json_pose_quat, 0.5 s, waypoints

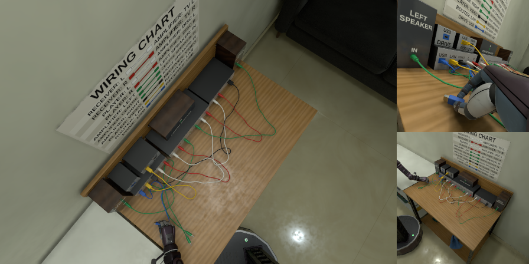R 389 -413 20, 40 -46 -80, -23 -89 40, 0, tips 12 31 103, 14 47 103, 5 37 60, -8 34 53, -18 33 48. Base. Camera 187 -525 1240, -3 -24 -97, -99 14 0
{"arm": {"position": [0.389, -0.413, 0.020], "rotation": [0.226, 0.945, -0.068, 0.227], "gripper": 0.000, "thumb": [0.012, 0.031, 0.103], "index": [0.014, 0.047, 0.103], "middle": [0.005, 0.037, 0.060], "ring": [-0.008, 0.034, 0.053], "little": [-0.018, 0.033, 0.048]}, "base": [0.000, 0.000, 0.000]}

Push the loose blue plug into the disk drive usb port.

{"arm": {"position": [0.392, -0.404, 0.021], "rotation": [0.263, 0.938, -0.060, 0.219], "thumb": [0.015, 0.032, 0.103], "index": [0.013, 0.048, 0.104], "middle": [0.005, 0.037, 0.055], "ring": [-0.008, 0.034, 0.050], "little": [-0.018, 0.034, 0.045]}}
